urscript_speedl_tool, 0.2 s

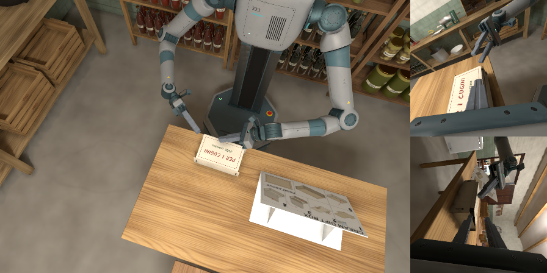R -17 1203 593, 58 13 -80, -9 -97 -22, 38. L 103 1202 544, -82 57 10, 30 26 92, 0. Base. Camera 1305, 2 91 42, 100 -2 0

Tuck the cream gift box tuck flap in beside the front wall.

speedl(in_tool([-0.026, 0.043, -0.107, 0.30, 0.02, 0.66]), a=5) # right
rq_move(156) # right
speedl(in_tool([-0.045, 0.012, 0.031, 0.00, 0.00, 0.00]), a=5) # left
rq_move(255) # left
set_base([0.000, 0.000, 0.00])
